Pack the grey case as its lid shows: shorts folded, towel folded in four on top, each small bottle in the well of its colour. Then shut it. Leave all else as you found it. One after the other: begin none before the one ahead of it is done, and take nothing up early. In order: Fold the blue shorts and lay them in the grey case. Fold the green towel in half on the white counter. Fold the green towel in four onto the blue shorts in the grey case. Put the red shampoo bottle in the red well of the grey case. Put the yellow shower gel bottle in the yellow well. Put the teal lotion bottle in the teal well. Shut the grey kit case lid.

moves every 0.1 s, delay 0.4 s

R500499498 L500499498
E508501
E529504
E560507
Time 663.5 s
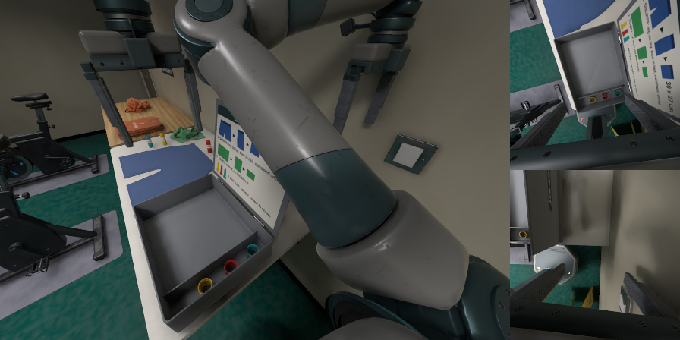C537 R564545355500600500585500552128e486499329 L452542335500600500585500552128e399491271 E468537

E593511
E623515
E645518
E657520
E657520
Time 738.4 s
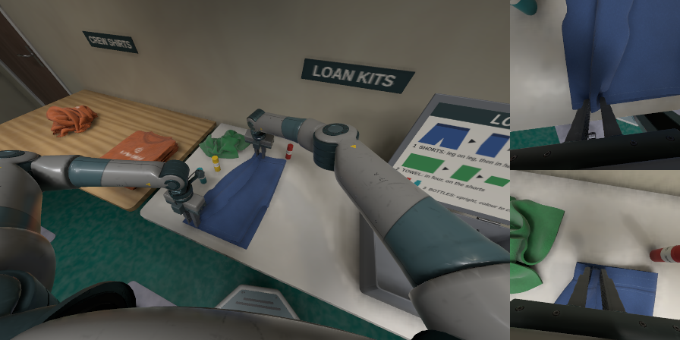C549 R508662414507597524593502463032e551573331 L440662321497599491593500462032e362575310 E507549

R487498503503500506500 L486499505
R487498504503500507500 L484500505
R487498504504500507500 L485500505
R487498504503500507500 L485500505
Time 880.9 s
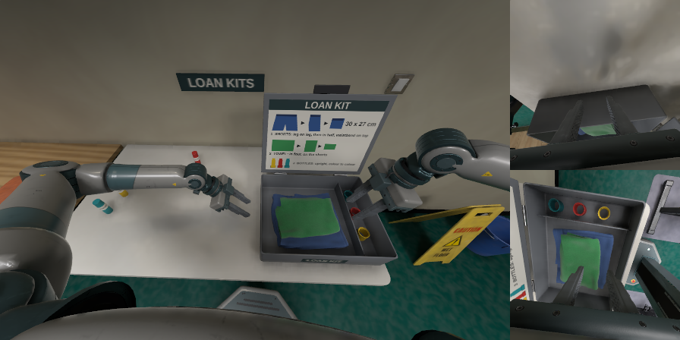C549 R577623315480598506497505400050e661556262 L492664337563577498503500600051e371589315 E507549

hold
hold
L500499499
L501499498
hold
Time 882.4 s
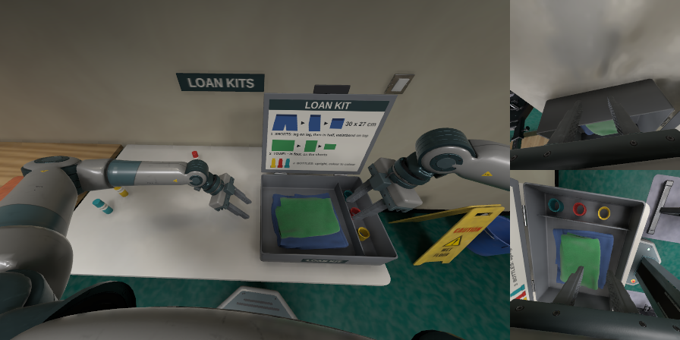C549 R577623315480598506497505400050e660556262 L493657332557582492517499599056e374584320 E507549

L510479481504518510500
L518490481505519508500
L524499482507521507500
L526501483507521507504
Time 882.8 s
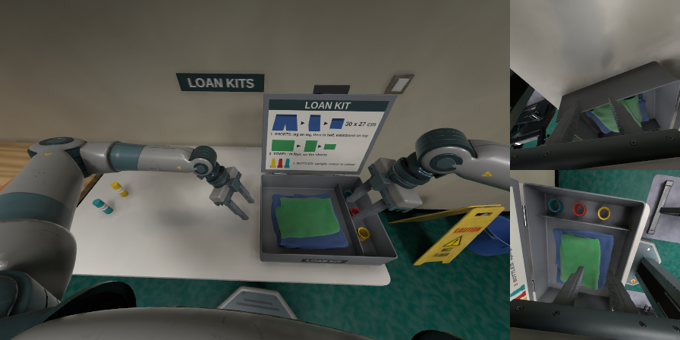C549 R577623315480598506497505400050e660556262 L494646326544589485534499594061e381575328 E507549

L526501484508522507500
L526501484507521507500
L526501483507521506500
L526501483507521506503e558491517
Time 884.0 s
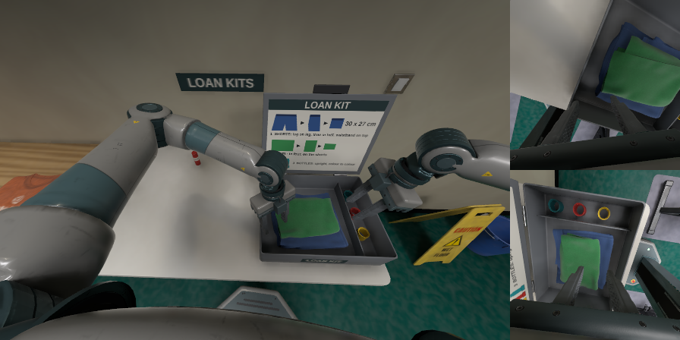C549 R577623315480598506497505400050e660556262 L520645310509599490589497545068e436566348 E507549

L522526495503517501500
L522528496503516500500
L522528496503517500500
L521528496503516500500
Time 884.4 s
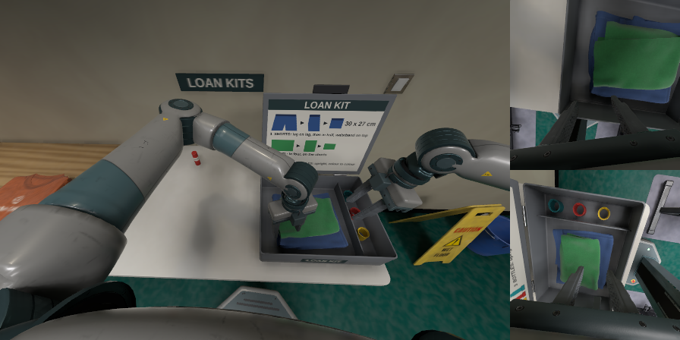C549 R577623315480598506497505400050e660556263 L528648306501600496598500522071e454565348 E507549

L515526497502511499500
L507526498
L501525499501501499500
L498525499
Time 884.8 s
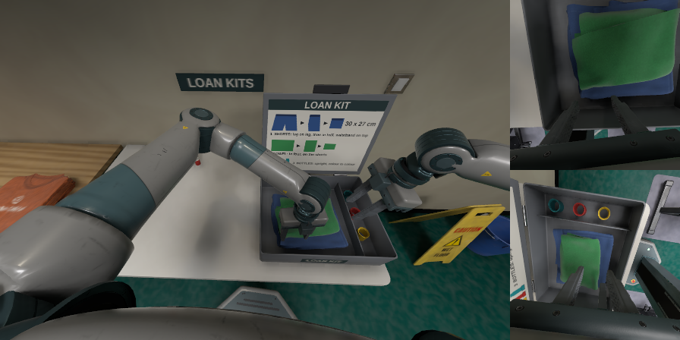C549 R577623315480598506497505400050e660556263 L536658305499600499600501502071e464571345 E507549

L499525499
L499523500
L500516502
L499508505
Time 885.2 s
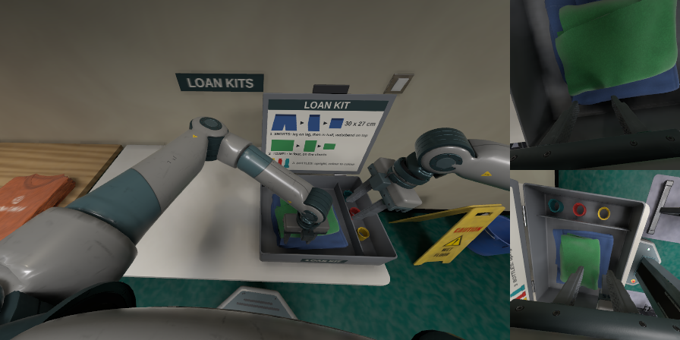C549 R577623315480598506497505400050e660556263 L538666304500600500600500497071e466575343 E507549

L499502508
L499499509
L499498509
L499499509
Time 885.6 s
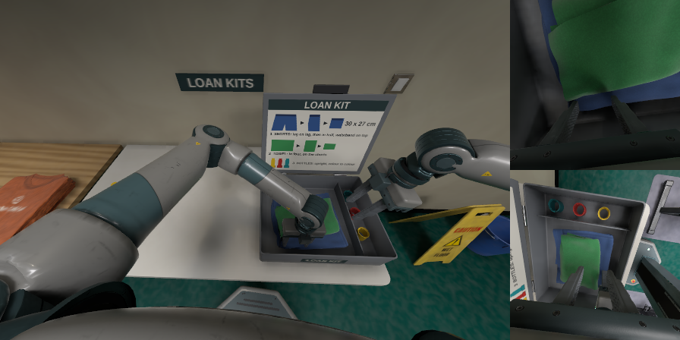C549 R577623315480598506497505400050e660556263 L538674305500600500600500497071e466581342 E507549

L499499509
L499499509
L499499509
L499499509
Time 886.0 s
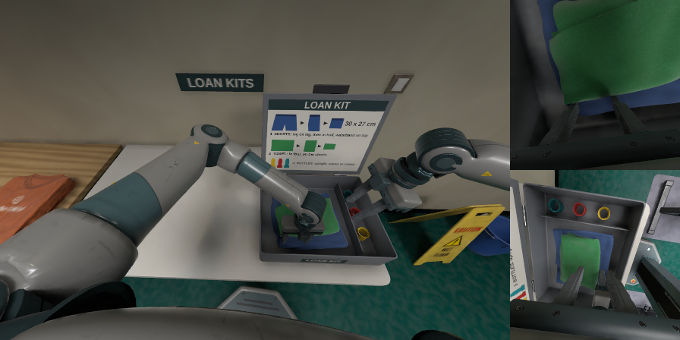C549 R577623315480598506497505400050e660556263 L538674308500600500600500497071e465580342 E507549

hold
hold
hold
hold
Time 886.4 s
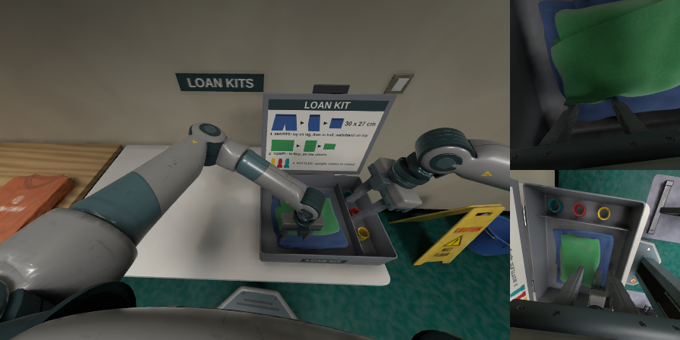C549 R577623315480598506497505400050e660556263 L538674312500600500600500498071e464579343 E507549

L500497501
L500495503
L501493504
L501493505
L500494507
L500496509
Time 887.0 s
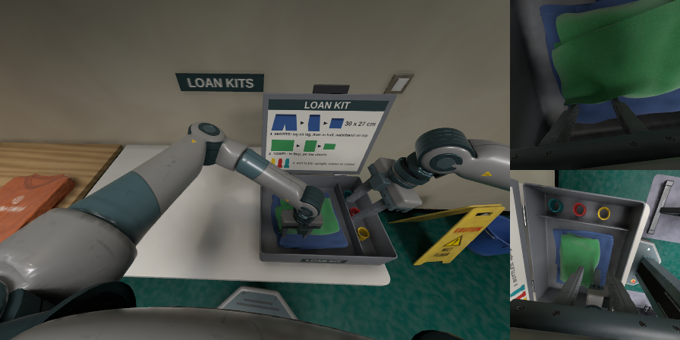C549 R577623315480598506497505400050e660556263 L538673313500600500600500497071e464579343 E507549

L499497510
L499497510
L499498512
L499499513
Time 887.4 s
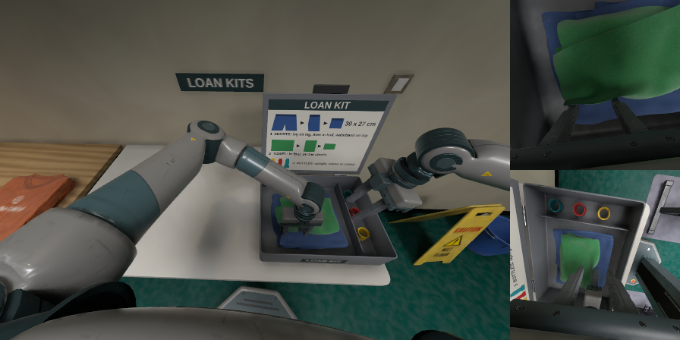C549 R577623315480598506497505400050e660556263 L539671315500600500600500497071e463577344 E507549

L499499514
L499499514
L499499514
L499499514
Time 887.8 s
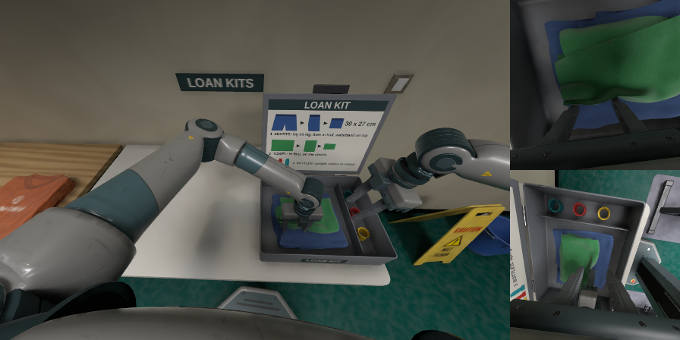C549 R577623315480598506497505400050e660556263 L539671319500600500600500497071e462576344 E507549

L500499514
L500499514
L500500514
L499500513
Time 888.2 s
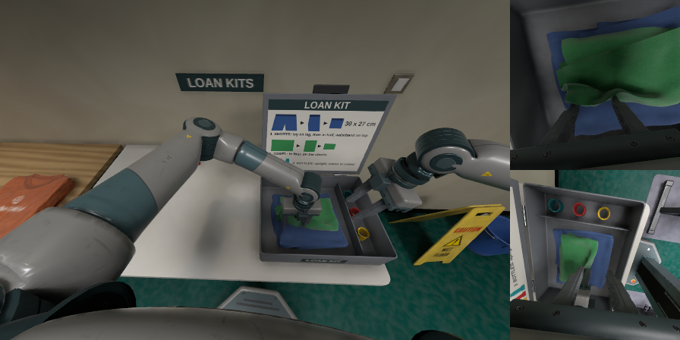C549 R577623315480598506497505400050e660556263 L539671324500600500600500497071e461576344 E507549

L499500509
hold
L499500501
hold
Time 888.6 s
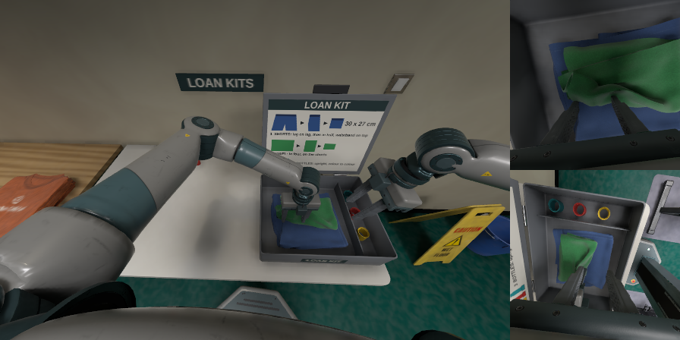C549 R577623315480598506497505400050e660556263 L539671329500600500600500497071e460575345 E507549

hold
hold
hold
hold
hold
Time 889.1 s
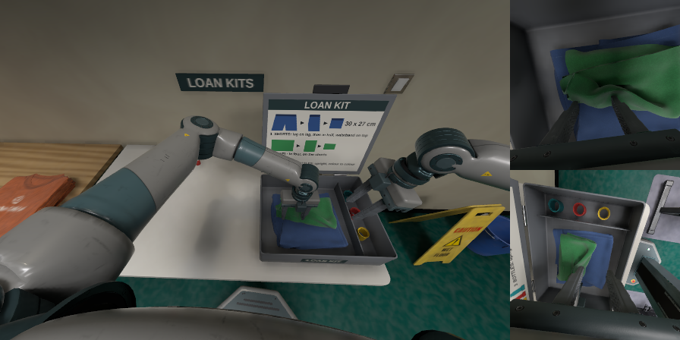C549 R577623315480598506497505400050e660556263 L540671331500600500600500497071e460575345 E507549

L498500498
L498500497
L498501496
L499501495500500500497
L499501492500500500509
L499501490
L498501488
L499501487
L499500487
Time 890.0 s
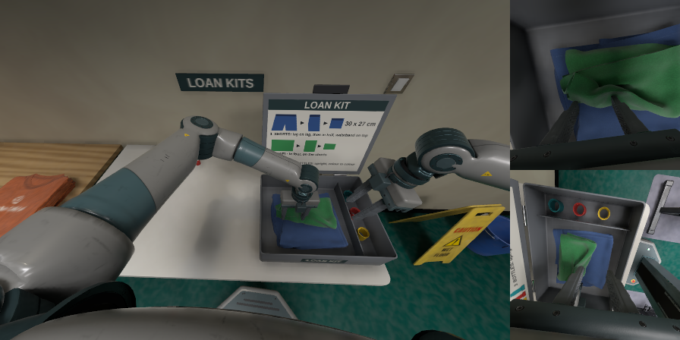C549 R577623315480598506497505400050e660556263 L539671330501600500600499497068e460575345 E507549

L499500487
L499500488
L498501489
L499500492
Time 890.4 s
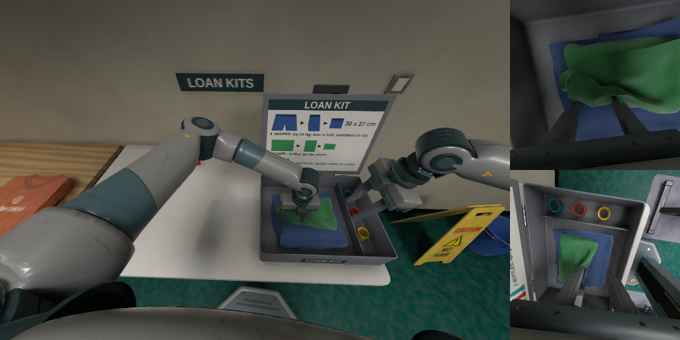C549 R577623315480598506497505400050e660556262 L539671326501600500600499498070e461576344 E507549

hold
hold
hold
L499500495
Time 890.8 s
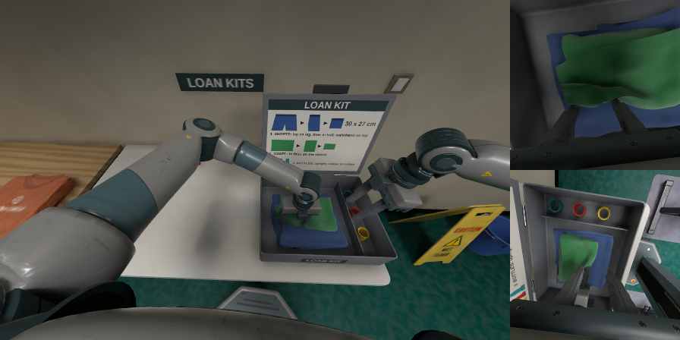C549 R577623315480598506497505400050e660556262 L539671323500600500600500497070e461577344 E507549

L498500490
L498501486
L498499486
L499489489
L498478492e503483503
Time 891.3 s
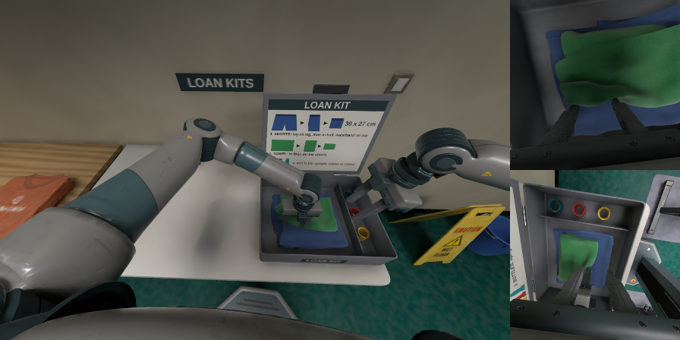C549 R577623315480598506497505400050e660556262 L539671321500600500600500497070e462577344 E507549

L498469495e502478504
L496467496500499500500
L489470499498494500500
L482474502497487499497
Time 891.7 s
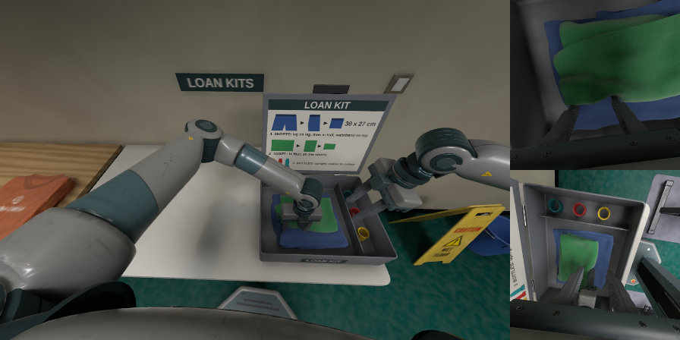C549 R577623315480598506497505400050e660556262 L539671317500600500600500497070e462577344 E507549

L475478504495482499500
L473479505495480499496
L473479505495480499500
L474479505495480499500
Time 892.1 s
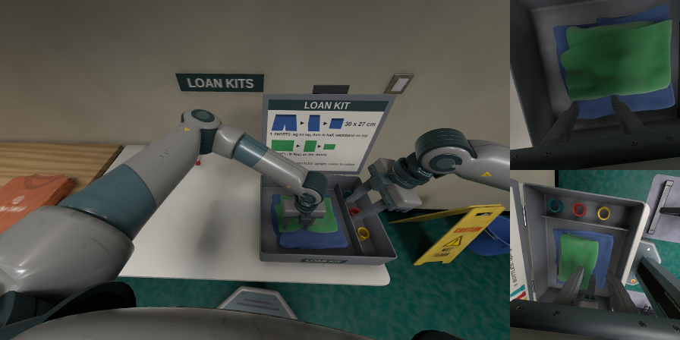C549 R577623315480598506497505400050e659556263 L537660317501600500600499501070e459569346 E507549

L474479505495480499500
L474479505495480498496
L473479505495480498500
L474480505495480498500
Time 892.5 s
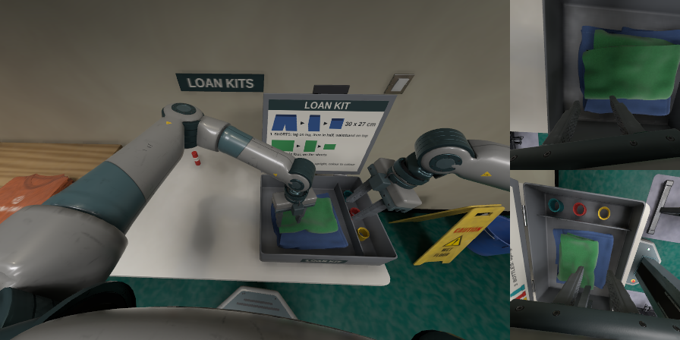C549 R577623315480598506497505400050e660556262 L529653318503600494597499524064e446566348 E507549

L477486507494480497500
L481493510494479494500
L484498512494479492500
L485499513494478492500
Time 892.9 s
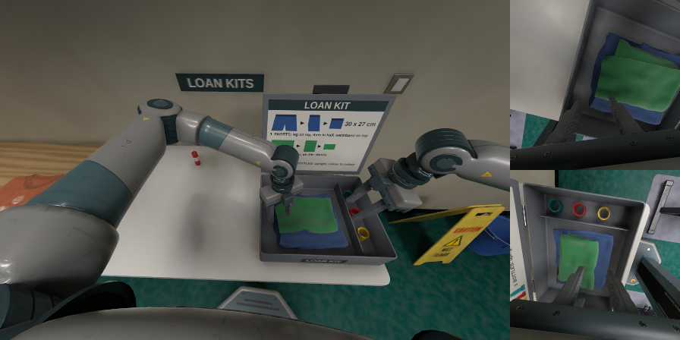C549 R577623315480598506497505400050e660556262 L520646321507599490588499547060e432564348 E507549

L485499513494478492500
L485499513494478492500
L485500514495478491500e458509485
L485500514495478491500
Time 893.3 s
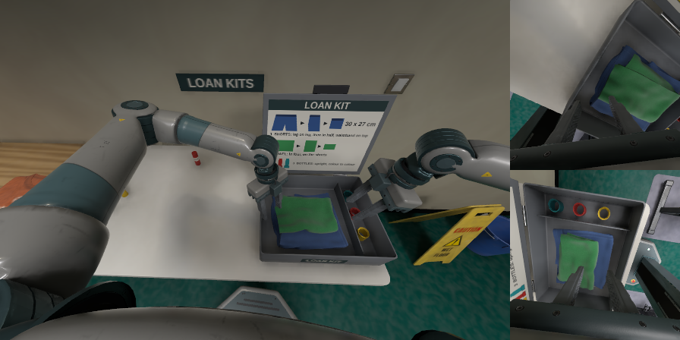C549 R577623315480598506497505400050e660556262 L514643324517598486574497567060e417566346 E507549

L485499515495478491500
L485499514494478491500
L484499514494478492500
L485499514495480492500
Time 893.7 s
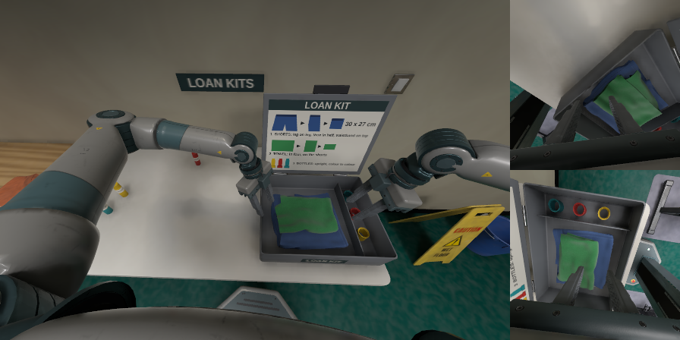C549 R577623315480598506497505400050e660556262 L509643329530594485553496585060e403570341 E507549

L489499510497486494500
hold
hold
hold
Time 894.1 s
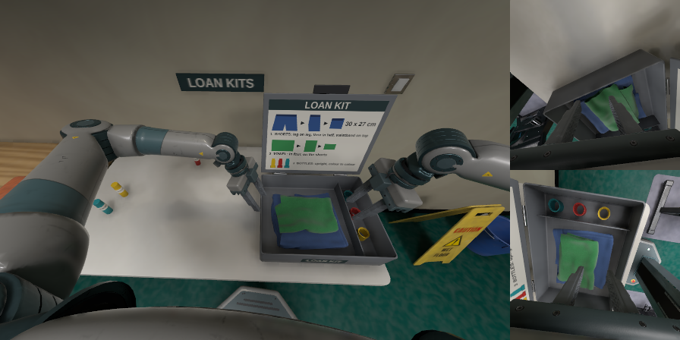C549 R577623315480598506497505400050e660556262 L504643335543590488529499596060e390573334 E507549

L509502500501497506487
L518504500501495511475
L526506500502493516500
L528506500502493517487
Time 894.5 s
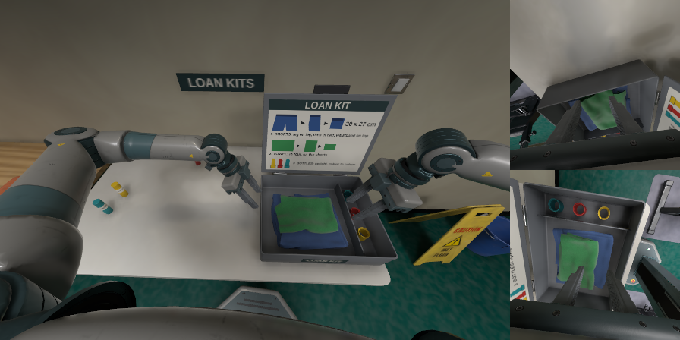C549 R577623315480598506497505400050e660556262 L502643337547588491520500598060e387574332 E507549

L527506500502493517500
L526505501502493517488e566489522
L526505500502493517500e568487519
L525507500502493516500
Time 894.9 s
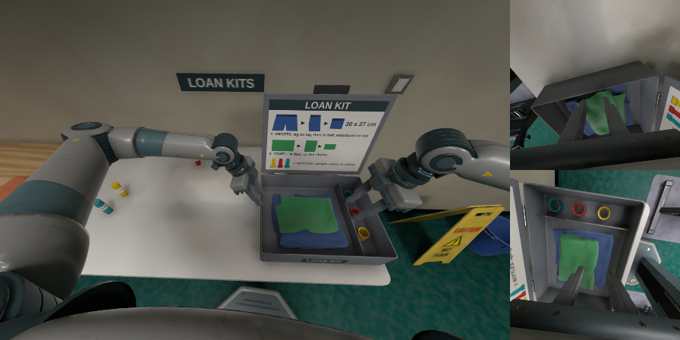C549 R577623315480598506497505400050e661556262 L507644337539592493516501599035e397573338 E507549

L519516499502495515500
L511527499502498514496
L505535499501500513500
R498499499 L503538499501500512495
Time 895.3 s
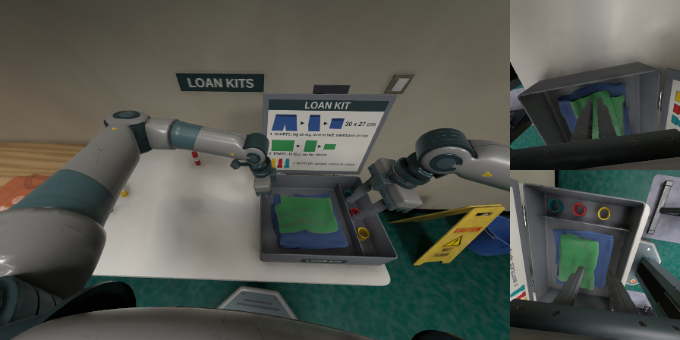C549 R577623315480598506497505400050e660556262 L518647337517598498506501600010e425569347 E507549

L503537500501500512500
L503535499501500511500
L502529499501500508500
L500521499
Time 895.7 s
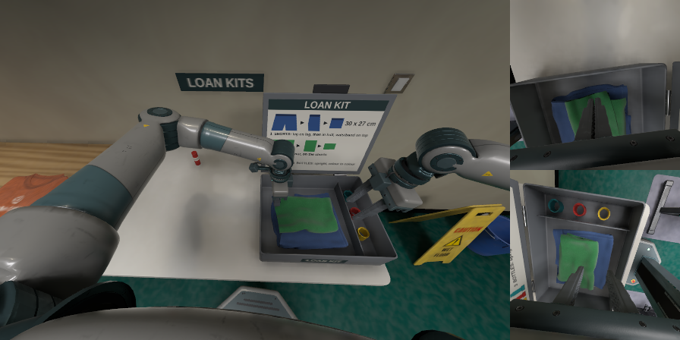C549 R577623315480598506497505400050e660556262 L522656337500600500503500600000e440572347 E507549

L499515499
L498513499
L499512500
L499512500
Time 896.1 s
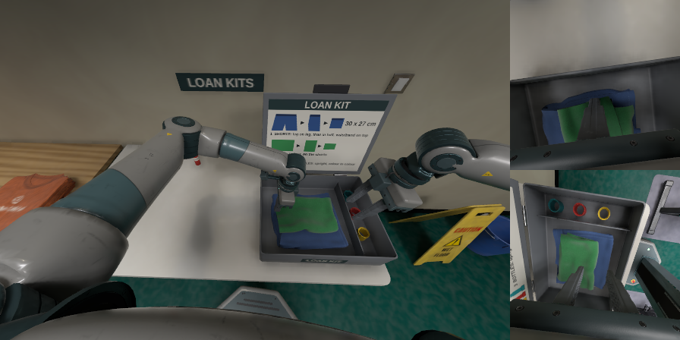C549 R577623315480598506497505400050e660556262 L523668337488599500503500600000e450578346 E507549

L500508499
hold
L499500499
hold
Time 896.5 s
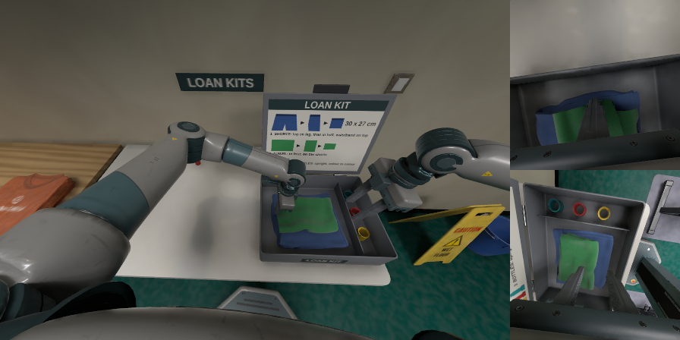C549 R577623315480598506497505400050e660556262 L523673338488599501503500600000e451581345 E507549

hold
hold
hold
hold
L498499500
